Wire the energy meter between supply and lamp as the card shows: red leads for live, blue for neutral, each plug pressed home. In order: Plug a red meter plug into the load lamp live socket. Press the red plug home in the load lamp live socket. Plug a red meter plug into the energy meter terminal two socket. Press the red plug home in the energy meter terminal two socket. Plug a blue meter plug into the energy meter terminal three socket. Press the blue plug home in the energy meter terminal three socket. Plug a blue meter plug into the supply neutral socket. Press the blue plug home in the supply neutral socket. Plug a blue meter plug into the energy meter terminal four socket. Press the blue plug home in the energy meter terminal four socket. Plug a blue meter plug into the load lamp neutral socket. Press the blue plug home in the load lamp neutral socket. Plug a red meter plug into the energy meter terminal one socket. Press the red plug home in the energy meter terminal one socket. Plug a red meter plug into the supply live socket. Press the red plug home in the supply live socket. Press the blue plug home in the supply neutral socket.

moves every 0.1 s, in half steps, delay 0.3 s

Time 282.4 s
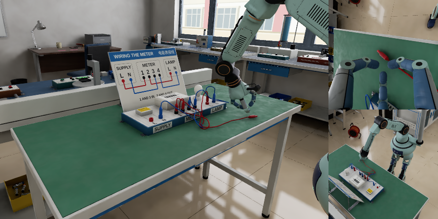C520 R598593506555582518423558474022t500481633i517510633m483509633e590474447

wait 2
R508512503
R517524506
R524532508500502500500
R524534508
R522532506
R520528506
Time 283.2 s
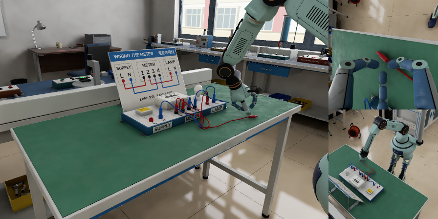C520 R600596507555582518422558475022t500481633i517510633m483510633e590475448

R514520506
R508514503t500506500i496497500m504498500
R506508500
R503506500t500505499i495498500m504498500
R500508500t500500499i495498500m505498500
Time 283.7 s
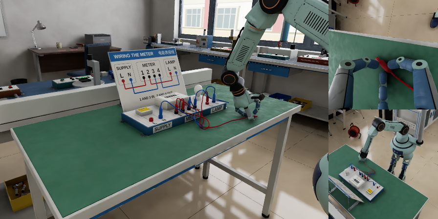C520 R606604508555582517422558475022t500481633i517510633m483509633e591480452

Ri500501500
Rt500501499i498500499m501500499
Rt500504498i495500497m504500497
hold
hold
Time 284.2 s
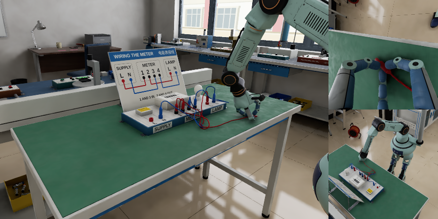C520 R606604508555582517422558475013t500485632i514505633m488506633e591481453

R500498500i495499498m504499498
R500488500
R500472500i494499497m505499497
R500458500i493498496m506498496
R500446500500502500500t500501500m507498496
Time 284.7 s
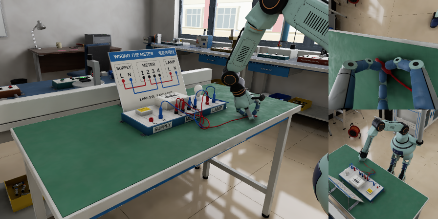C520 R606604508555582517422558475011t500487631i513506632m488506632e591481453

R501442499t500502500i492498495m508498495
R501446499
R500456500
R499474501
hold
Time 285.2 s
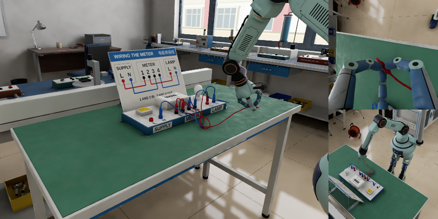C520 R606591508555582517422557476010t500488631i513506632m487506632e594473448

Ri491498495
R500500500
R499498499t500499500
R486488488500500506500m509498494
R471476478502502511500
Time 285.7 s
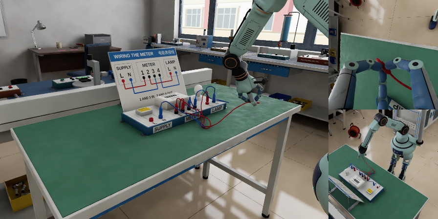C520 R606586508555582517422557476010t500489631i512506632m488506632e595469446

R455460466502504517500t500500501
R441452457502506523500
R434448450503506527500
R428450447502506528500i491499494
R423454446500508530500
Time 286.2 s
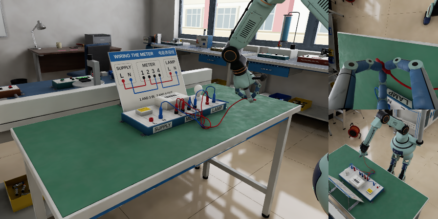C520 R598580503547587517416550478010t500488631i512505632m488506632e595463440

R418462448502508531500
R417470446502508531500
R414476446500508533500m509499494
R413484447499508534500
R411490449499508534500
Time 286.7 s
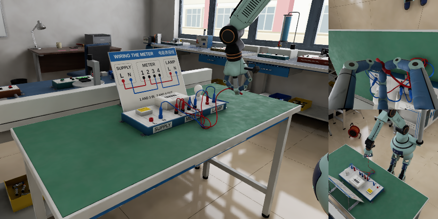C520 R576568488523595519405526485010t500488631i512505632m487506632e598450425

R410492450497508535500
R408494449499510537500
R408494449497510535500t500499501
R411494449497508535500
R410494450497508535500
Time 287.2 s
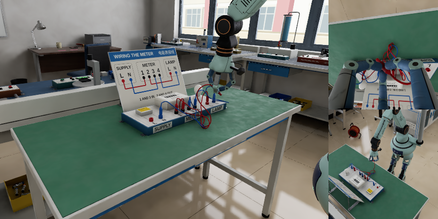C520 R551564474495598518400496493010t500489631i513506632m487506632e598445415

R410494453496508534500
R405496460495506535500
R402496471495506535500
R397494489496506534500
R396494509495506532500
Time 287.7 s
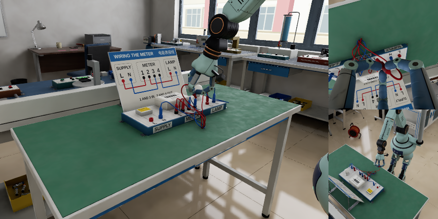C520 R526562461466593518406466502011t500488632i513505632m487506632e596444411

R398498529495506532500
R408506542493506531500i490499494
R425528545493506528500m510499494
R443548545495504527500
R466566534496504525500
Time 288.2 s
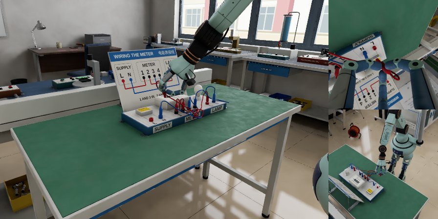C520 R498562462442580516420440510011t500488632i513505632m487506632e587450414

R491580525498504521500
R506574519499502514500t500504497i492497495m508496495
R510556510
R507532504
hold
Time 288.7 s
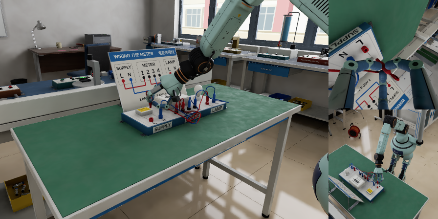C520 R488578471428567516435426516011t500488632i513506632m487506632e576465426

Rt500502499
hold
hold
hold
Rt500501500i493498496m507498496
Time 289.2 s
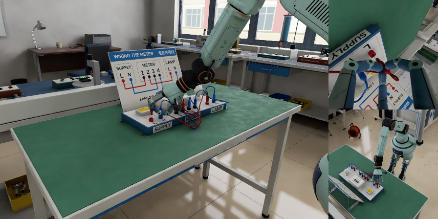C520 R489583472426566516436425516009t500490630i513505632m487505632e574471430

Rt500500501i494499497m506499497
hold
hold
R500512497503500497500
R500520497506500497500
R499518499
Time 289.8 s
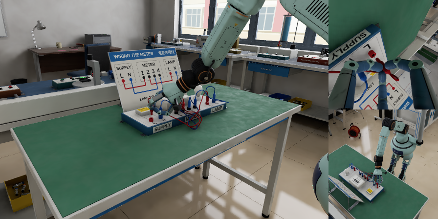C520 R489583472426566516436425516009t500490630i513505633m487505632e574471430

R497510503501500499500
R497504506
R496504504
R497506503
R500508500
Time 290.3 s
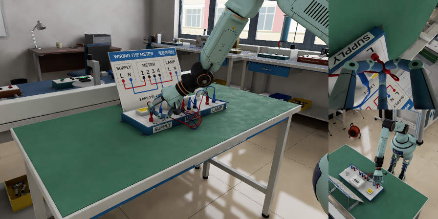C520 R489587472427567517435425514009t500490630i513505633m487505632e572473430

R501510499
R501510499i493498496m507498496
R500508500t500501500i492497495
Ri492496495m508496495
Rt500502500i491496495m509496495
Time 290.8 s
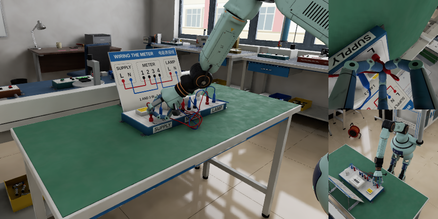C520 R489588472427567517435425513009t500490630i512506633m487506633e572474431

hold
hold
Rt500502499
R500502500
hold
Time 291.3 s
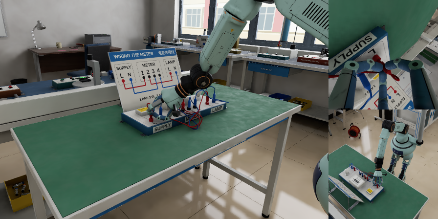C520 R489589472428567517435426513009t500490630i512506633m487506633e571474431

hold
Ri492496495
Rt500499501i495498497m505498497
R500504500499500496500t500496502i499500499m502500499
R500504500496500487500t500495502i500501499m500501499
R500504500495500480500t500496502
